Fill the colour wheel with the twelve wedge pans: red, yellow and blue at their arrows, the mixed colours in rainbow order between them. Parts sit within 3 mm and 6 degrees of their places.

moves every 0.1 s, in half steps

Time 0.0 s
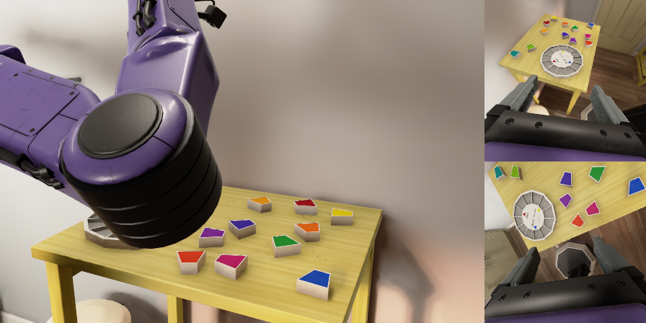C515 R473530413498595533575523438094e484522325 L377535472582556488480510403094e257497443

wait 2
R494500502501502504500
R486500505503506510500
R475502510504512519500
R463502514503518528500
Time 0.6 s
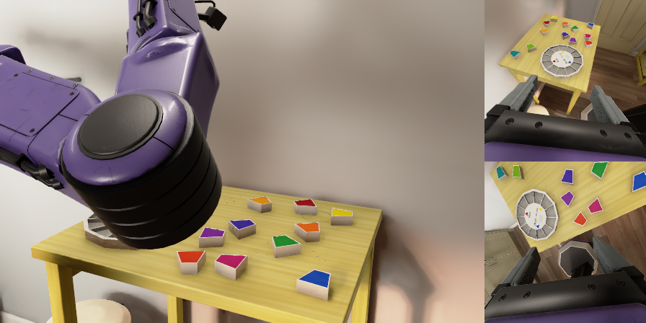C515 R471530414494594534572527436094e484522325 L377535472582556488480510403094e257497443

R454500519503524538500
R443498524504528546500e499498498
R435492530504534556500e498496497
R429486535503540565500e496494495
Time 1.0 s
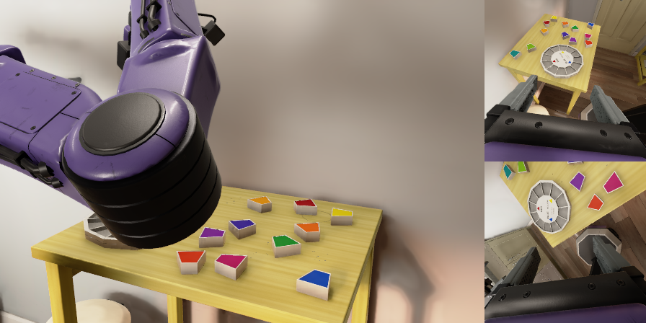C515 R463530417478590538553544427094e484522324 L377535472582556488480510403094e257497443

R424476538500546574500e496494495
R423466544497552584500e495494494
R425454550493556592500
R432444557487560601500
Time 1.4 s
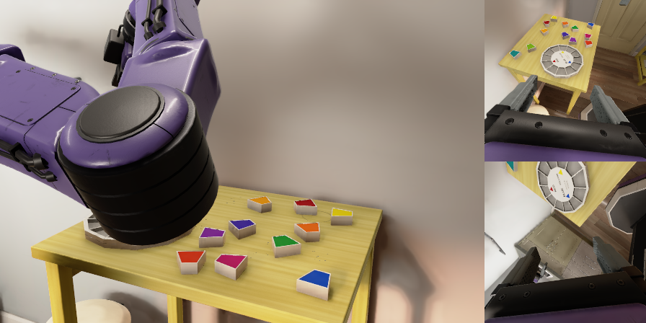C515 R450525424452575546508556418094e484521324 L377535472582556488479510403094e257497443

R443432561483562609500
R458424568479564617500
R477416571474566623500e495492494
R501412576470568631500
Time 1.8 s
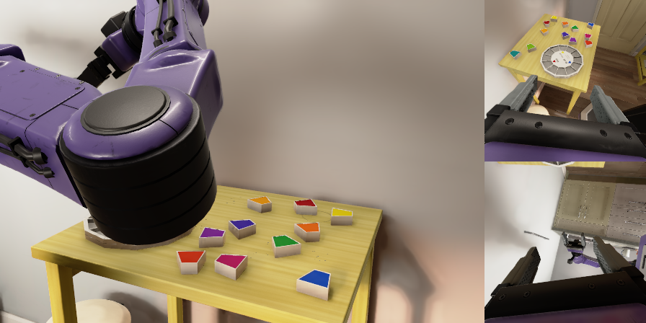C515 R442513435433543560448531420094e484521324 L377535472582556488480510403094e257497443

R526414580466568636500
R555420581465568642500
R582432579464566648500
R610450573465566652500
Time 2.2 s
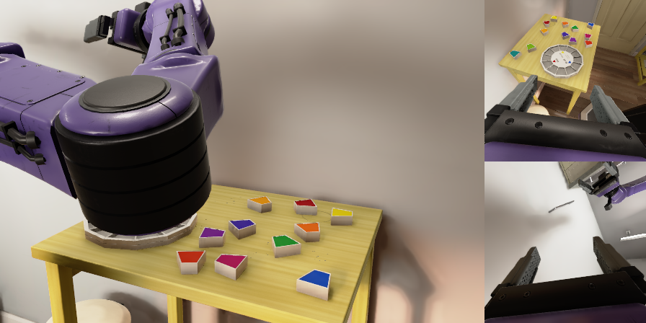C515 R448500448441507581424463447094e483519323 L377535472582556488480510403094e257497443

R634470565467566655500
R655496556471566657500
R668522541476568657500
R677550525482570655500e496502495
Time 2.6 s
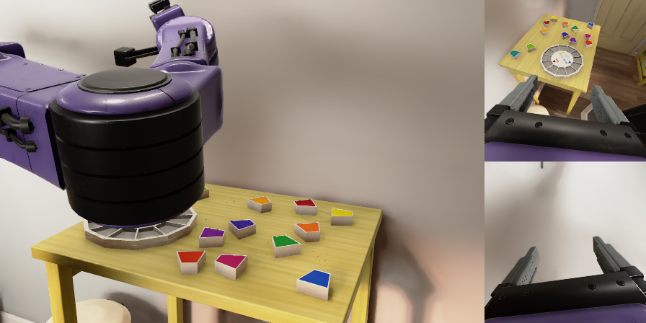C515 R471497458479486597472406481094e483518322 L377535472582556488480510403094e257497443

R677578505486572651500e496496495
R671600484493574646500e496496495
R662618461498578640500e495494494
R648632441501582633500e496494495
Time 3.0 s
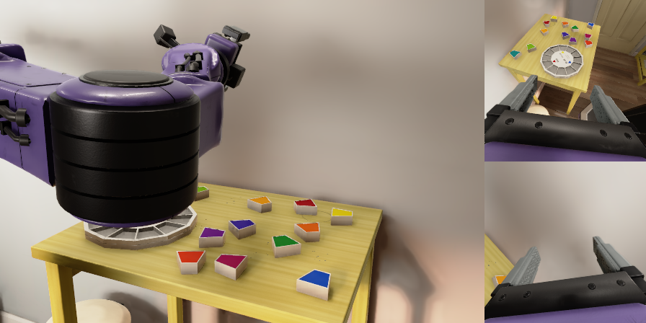C515 R499511457528497596547413483094e482517321 L377535472582556488480510403094e257497443

R628644424504584624500e496494495
R607650409505586612500e498494497
R586648397507588601500e499494498
R565644388507588591500e499492498
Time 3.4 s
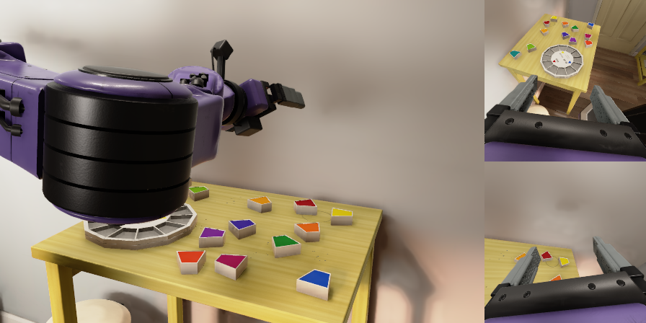C515 R518535444562526574576457451094e481516320 L377535472582556488480510403094e257497443

R544636384507588581500e501490502
R527624384506584572500e500492500
R511610386505580561500e499494498
R501596393503576552500e500494497
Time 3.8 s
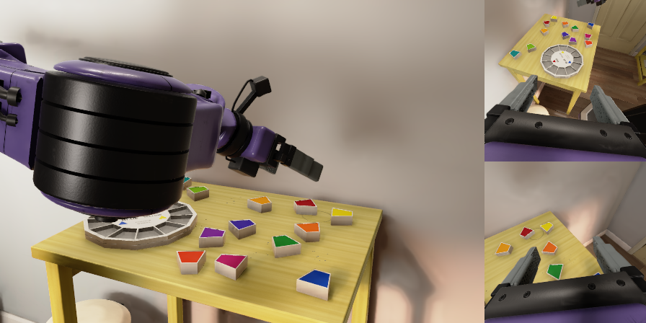C515 R524555426573553543556490418094e481515319 L377535472582556488479510403094e257497443

R491582400501568542500e500494500
R487570411499562536500e502496503
R485556425498552528500e502494503
R485542439498542521500
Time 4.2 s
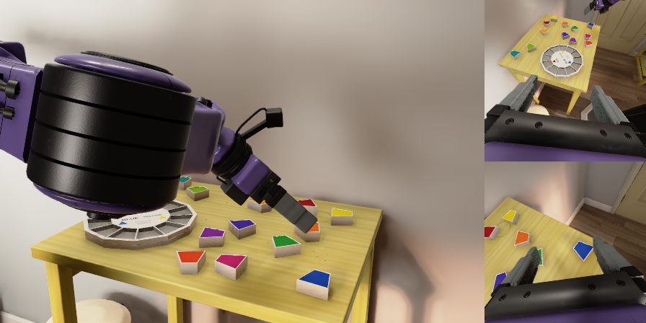C515 R523568411570569517524499403094e481515319 L377535472582556488479510403094e257497443

R486532453499532516500
R489520468498522511500
R494512482499514506500
hold
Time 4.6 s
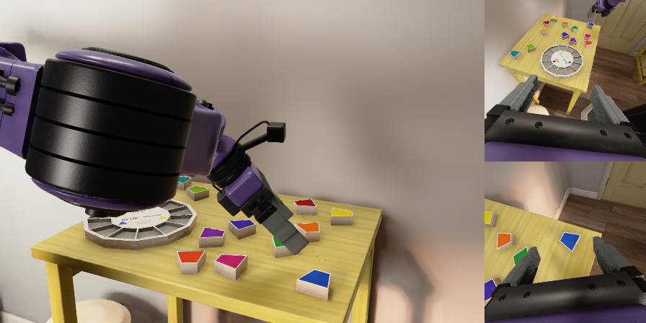C515 R521572404567574506509500400094e481514319 L377535472582556488479510403094e257497443

hold
R499500498
hold
hold
R508500501500506503468
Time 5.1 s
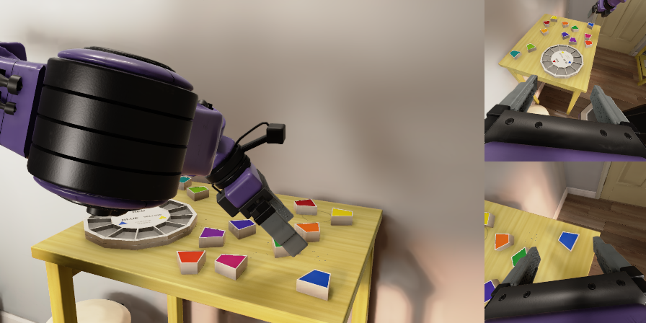C515 R521572404567574505508500400094e481514319 L377535472582556488479510403094e257497443

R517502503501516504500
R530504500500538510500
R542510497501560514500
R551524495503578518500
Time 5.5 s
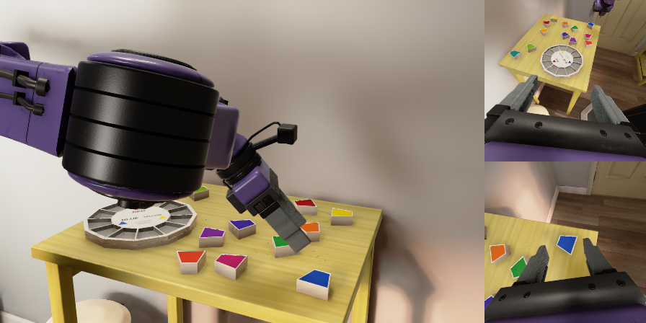C515 R525573404563577494491500400062e485515325 L377535472582556488480510403094e257497443

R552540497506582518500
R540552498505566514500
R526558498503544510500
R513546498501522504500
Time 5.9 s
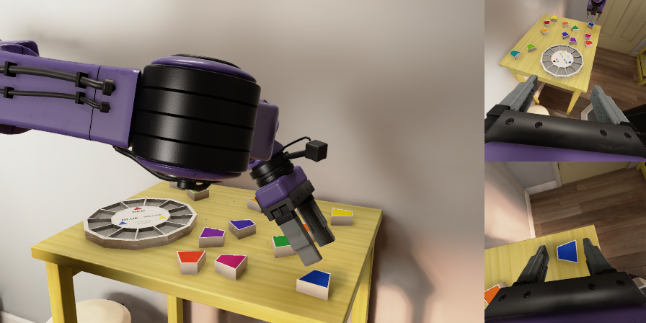C515 R532580404550583473453500412062e492516337 L377535472582556488480510403094e257497443

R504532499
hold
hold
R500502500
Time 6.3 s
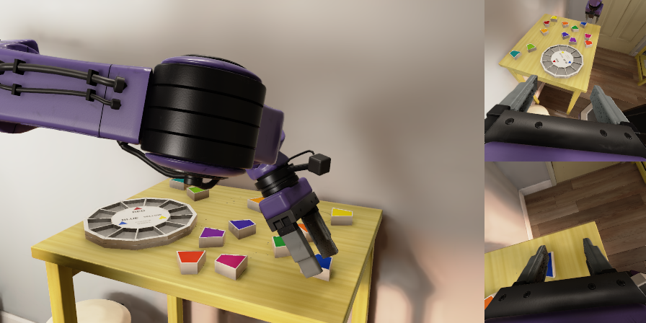C515 R533585403548583471450499414062e493516339 L377535472582556488480510403094e257497443

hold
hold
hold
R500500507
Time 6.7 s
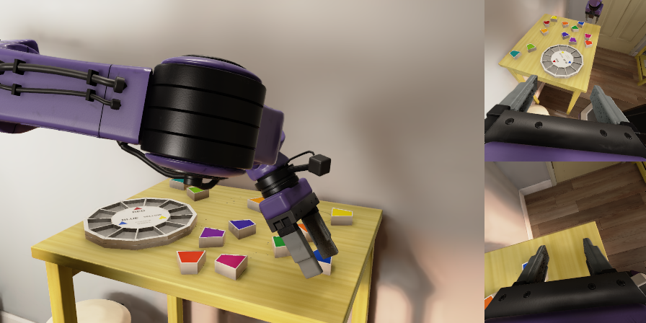C515 R533585403548583472450500414062e493516339 L377535472582556488479510403094e257497443

R504500519500502500500
R511498542500504500500
R516498563
R517500571500504500500
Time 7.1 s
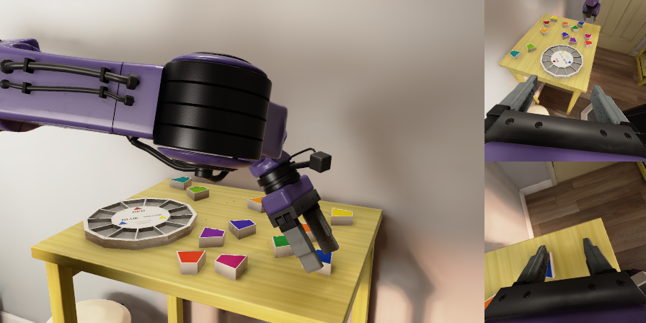C515 R534585409548583471448499414062e495515345 L377535472582556488480510403094e257497443

R517500567502504499500
R511500546
R506500525
hold
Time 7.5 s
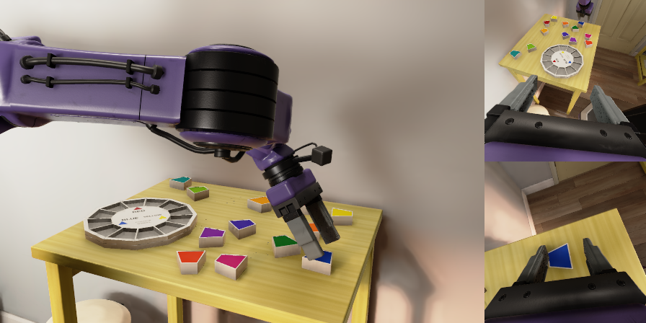C515 R537585418547583470447500415062e498514355 L377535472582556488480510403094e257497443

hold
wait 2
R500500503
R501500504
R503500510500498500500
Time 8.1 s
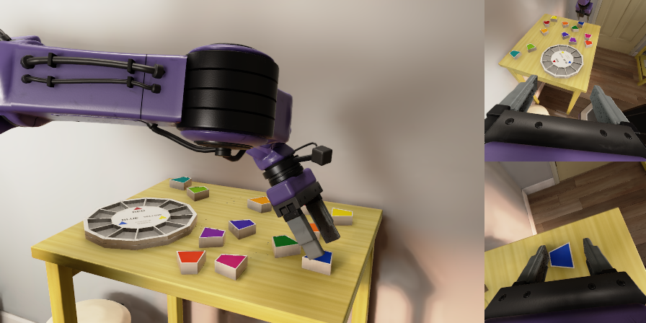C515 R537585418548583471447500415062e498514356 L377535472582556488479510403094e257497443

R505502516500494500500
R504504519
R503504518500494500500
R502504513
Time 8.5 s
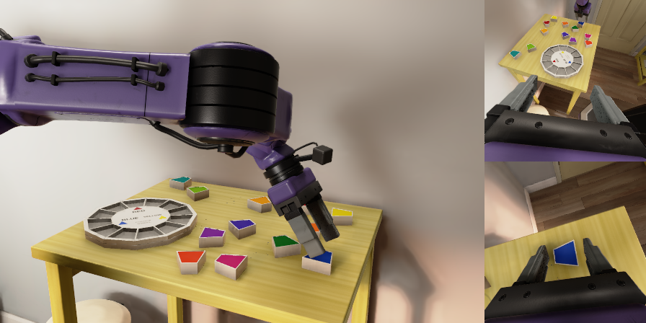C515 R537585421548583472449500414062e498513358 L377535472582556488480510403094e257497443

hold
hold
hold
R500512500
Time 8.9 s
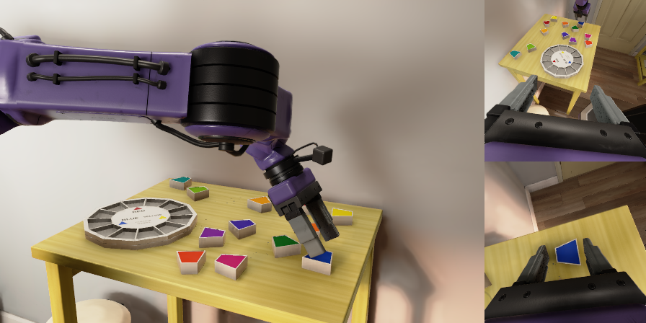C515 R537586422549583472450500413062e498513359 L377535472582556488479510403094e257497443

R500524500
R499532498
R500532500
R500524500
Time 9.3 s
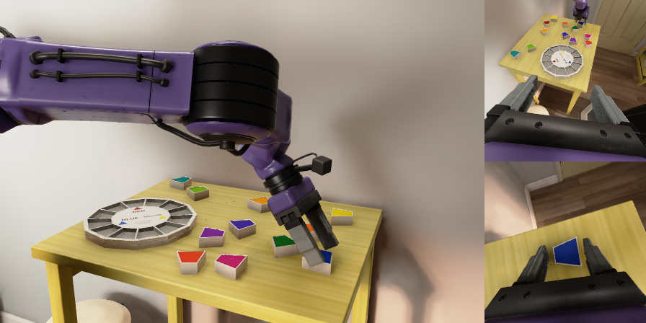C515 R538591422549583472450500413062e498513360 L377535472582556488480510403094e257497443

hold
hold
hold
hold
R500500500500500500478
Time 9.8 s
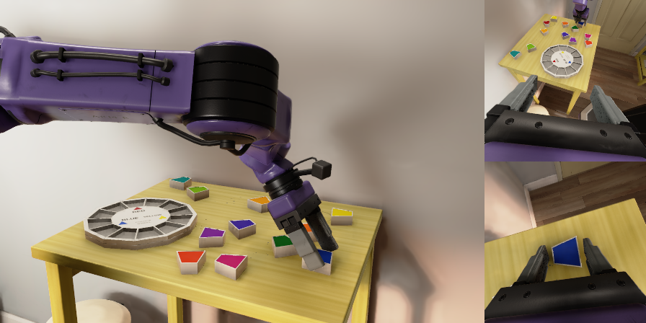C515 R537592422549583472450500413062e498513361 L377535472582556488479510403094e257497443

hold
hold
hold
R500494500
R500486500
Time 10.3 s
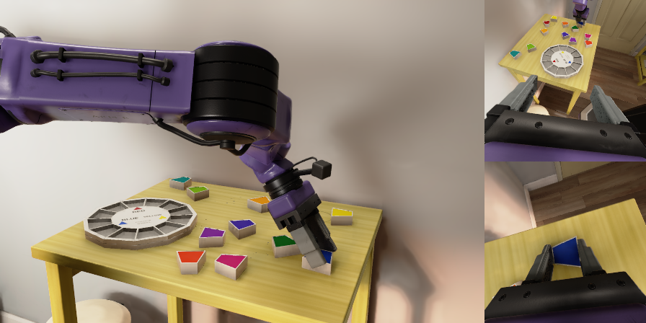C515 R538591422549583472450500413044e498513361 L377535472582556488479510403094e257497443

R498466501
R497442500
R487428502
R467432509
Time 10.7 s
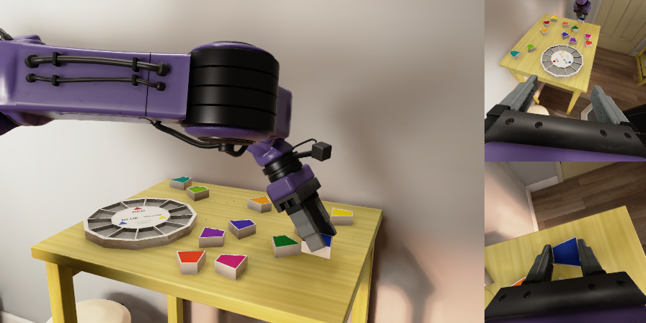C515 R536583422549583473450500413044e498513358 L377535472582556488479510403094e257497443

R433450517498502501500
R398472527498504501500
R370486536498506501500
R351496540500506500500
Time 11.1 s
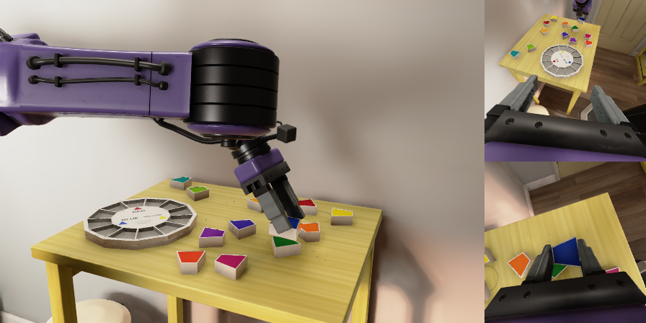C515 R520578427548583471448500414044e498512360 L377535472582556488479510403094e257497443

R342498541500506500500
R339500541500506500500
R339500541498508501500e496490597
R339502541
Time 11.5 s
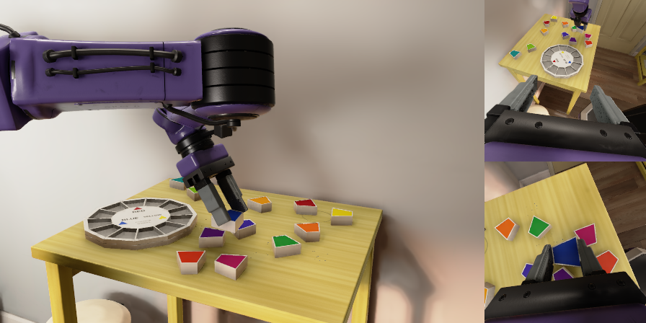C515 R494577433547583470445501416044e498510373 L377535472582556488480510403094e257497443

R337502542500508503500
R336502540
R336500540501508502500
R336502540
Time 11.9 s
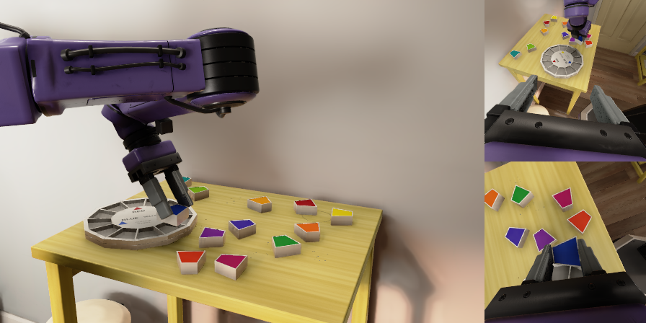C515 R468577440546583468443501418044e494509392 L377535472582556488480510403094e257497443

R337506542500506503500
R342510541500506503500
R358516537500506503500
R384520528
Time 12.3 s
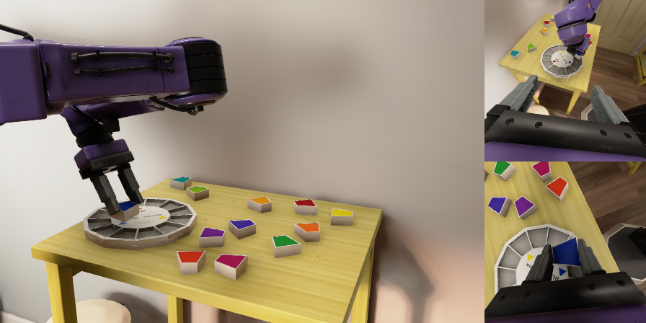C515 R443579446545583466440500420044e483512411 L377535472582556488480510403094e257497443

R420520519500504500500
R455516510
R479510505
hold
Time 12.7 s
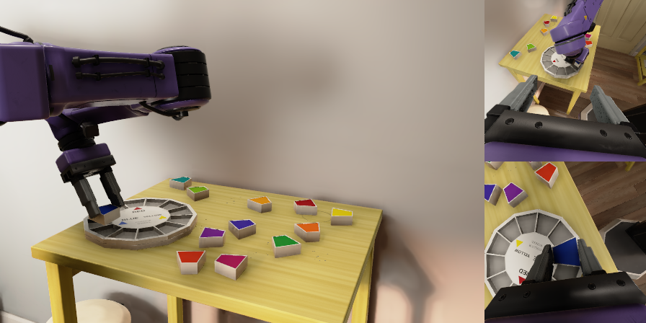C515 R436581448545583466439500421044e476515418 L377535472582556488479510403094e257497443

hold
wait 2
R500504500
R503508500
R503512500
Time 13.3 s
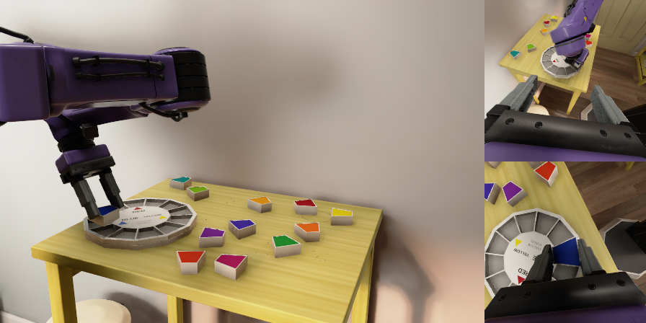C515 R435582448544583466439500421044e476515418 L377535472582556488479510403094e257497443

R500514500
R500514500
R500514500
R500514500
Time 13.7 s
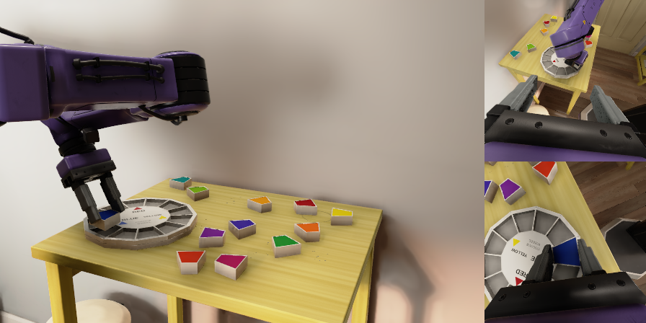C515 R436584448544583466439500421044e476517419 L377535472582556488480510403094e257497443

R500516500e500516497
R500516500e499516498
R500516500e500514497
R500514500e500514497
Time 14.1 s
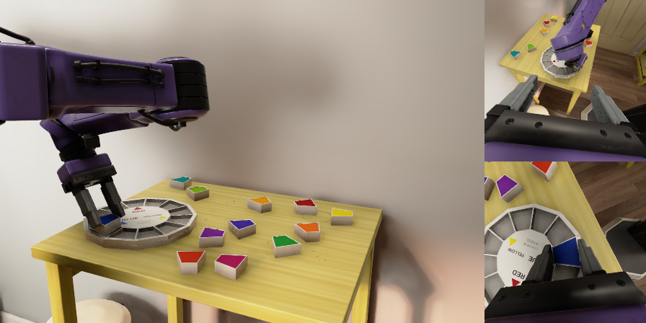C515 R436587448544583466439500421044e476519418 L377535472582556488480510403094e257497443

R500512500e500512497
R500510500e499510498
R500506500e498502501
hold
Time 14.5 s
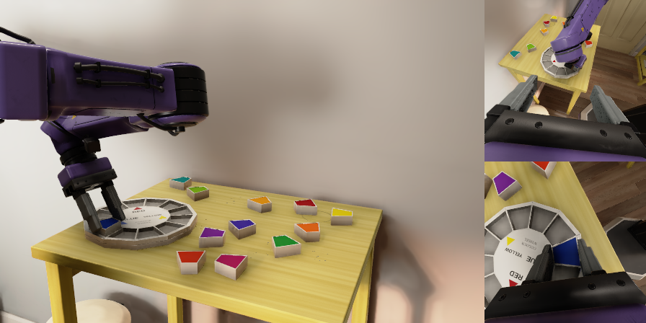C515 R436589448544583466439500421044e476521418 L377535472582556488479510403094e257497443

hold
hold
R500500500501500502518
hold
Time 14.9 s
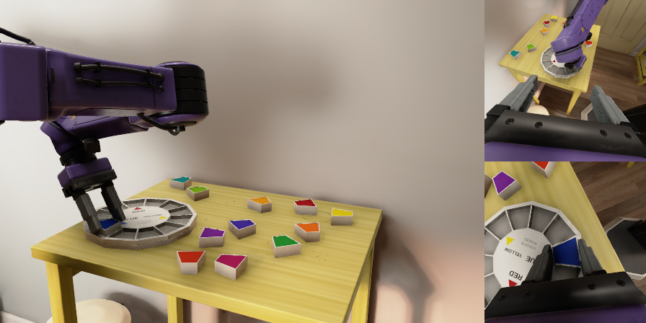C515 R436589448544583466439500421058e476521418 L377535472582556488479510403094e257497443

hold
R500496500
R500490500
R500476500
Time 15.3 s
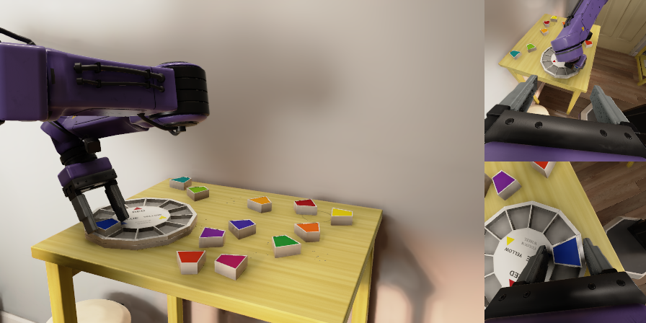C515 R436588448544583466439500421062e476520418 L377535472582556488479510403094e257497443

R502460499
R513454491500496500500
R527458480500488500500
R557470463500476500500
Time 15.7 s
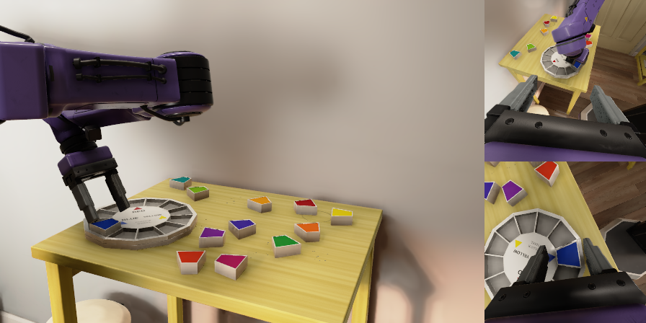C515 R437582447545583467441500419062e478516416 L377535472582556488479510403094e257497443

R587484449501462502500
R610494434501452502500
R622498426500446503500
R625500431500444503500
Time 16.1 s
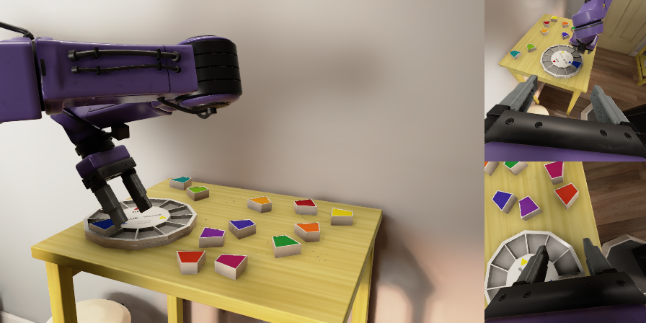C515 R453580438550584480462500408062e490511400 L377535472582556488479510403094e257497443

R629502446501444504500
R623508445501446504500
R607516429500450503500
R579522428500460500500
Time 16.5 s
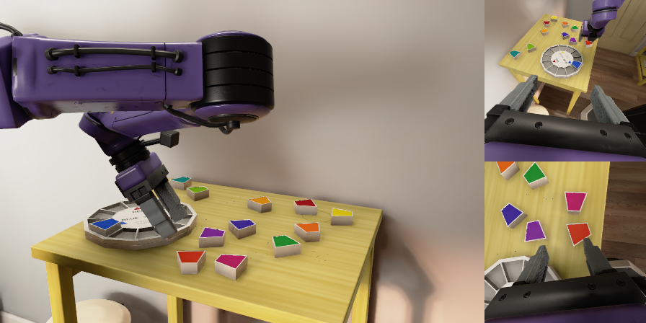C515 R474581428551586496491500400062e498511369 L377535472582556488479510403094e257497443

R550526443500474500500
R526524468500486500500
R512518486
R505512496
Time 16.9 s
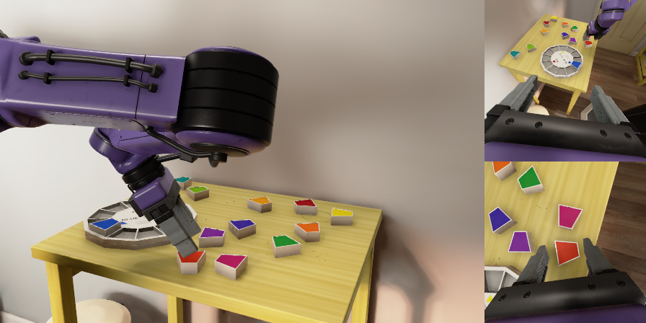C515 R480585421551586502503500400062e497515353 L377535472582556488480510403094e257497443

hold
hold
hold
hold
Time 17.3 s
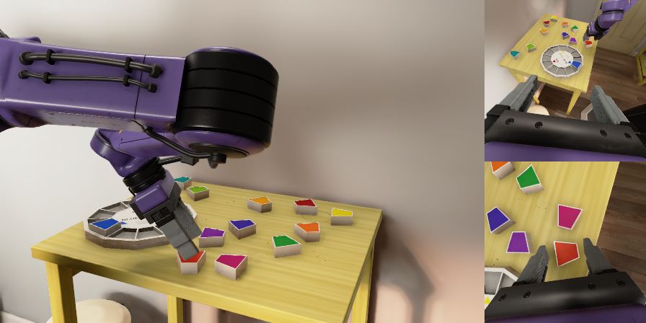C515 R480585421551586502503500400062e497515353 L377535472582556488479510403094e257497443

hold
R500510500
R500522500
R502530499
R502532499
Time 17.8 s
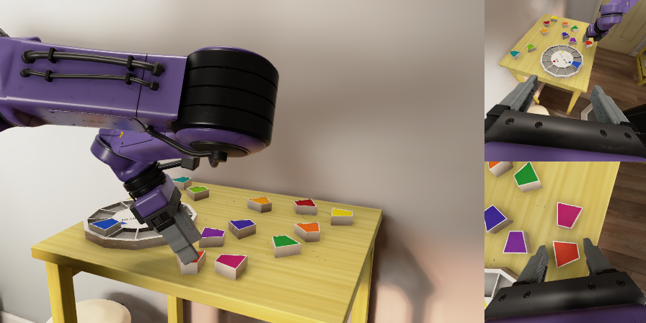C515 R480588421551586502503500400062e497515354 L377535472582556488479510403094e257497443

R500522500
hold
hold
hold
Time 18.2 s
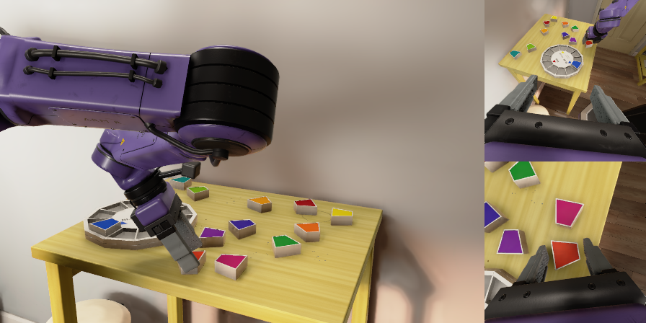C515 R481591421551586502503500400062e498515355 L377535472582556488479510403094e257497443

R499500498500500500477
hold
hold
R500500500
hold
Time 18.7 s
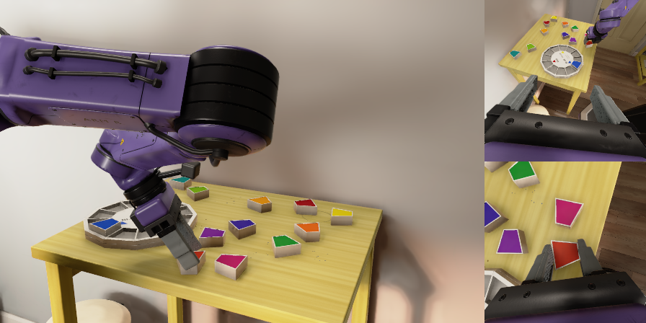C515 R480591421551586502503500400044e498515355 L377535472582556488479510403094e257497443

R500492500
R501480502
R500454503
R499432508
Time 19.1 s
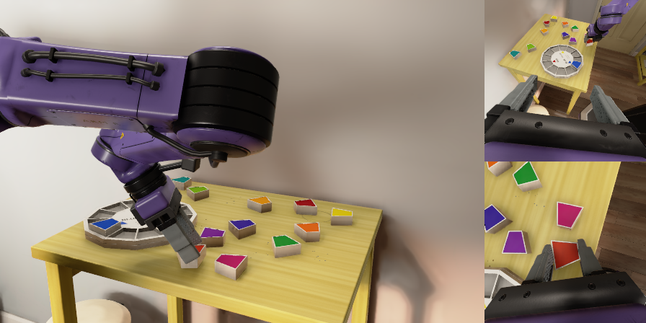C515 R480587421551586502504500400044e497515354 L377535472582556488479510403094e257497443

R495428531
R490440557499502498500
R472462587499506498500
R456480606500508500500e503468654
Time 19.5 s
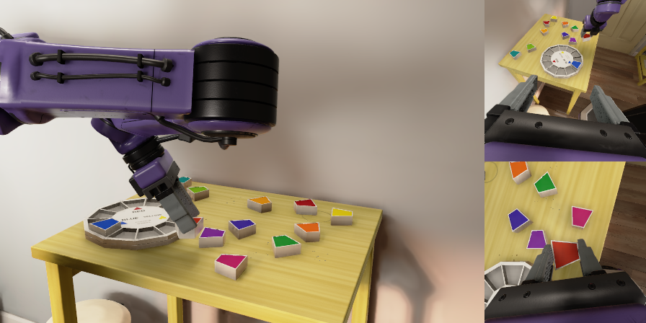C515 R478578431552586501502500400044e498512362 L377535472582556488480510403094e257497443

R442492617500510500500
R434498620501510502500
R433500626501510502500
R435500632501510502500
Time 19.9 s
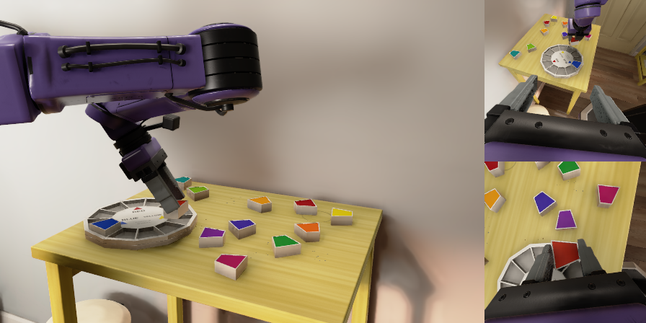C515 R468577450552586497495499400044e495508389 L377535472582556488480510403094e257497443

R436500636501510502500
R437502638503510500500
R439506636503510500500
R444512630503508500500
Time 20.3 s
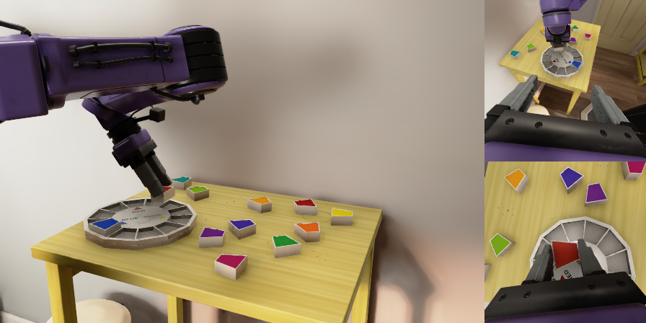C515 R458578473551586494489499401044e483508411 L377535472582556488480510403094e257497443

R453516609501506502500
R466518582503504500500
R479516550
R492510526503502500500
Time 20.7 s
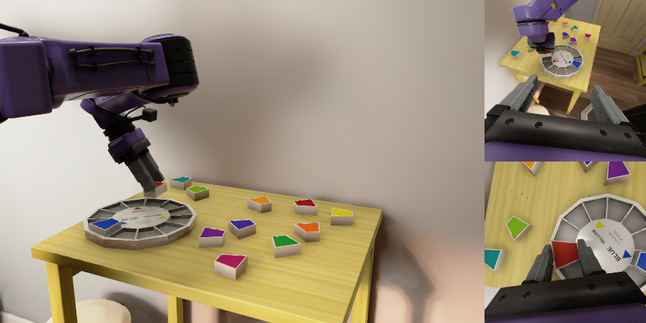C515 R451580486551586493487500401044e471511423 L377535472582556488480510403094e257497443

R500506510
hold
hold
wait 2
R500504500
